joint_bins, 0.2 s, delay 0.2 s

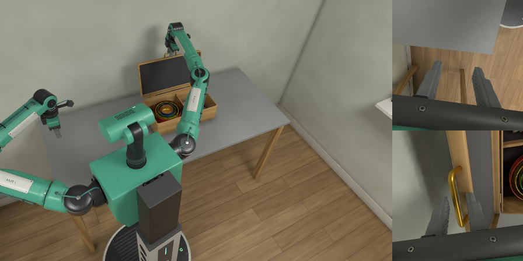R joints 116 48 -110 40 -78 86 -92, 738 -631 1196, 27 -3 -96, -95 14 -28, 25. L joints 112 46 -85 115 112 -101 -31, 478 183 1182, 0 -1 -100, -98 21 0, 44. Torso joints 641. Base. Camera -577 311 2293, 48 -46 -75, -60 -79 11

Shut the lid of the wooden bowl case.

128 128 128 128 128 128 128 38 128 128 128 128 128 128 128 101 128 128 128 128
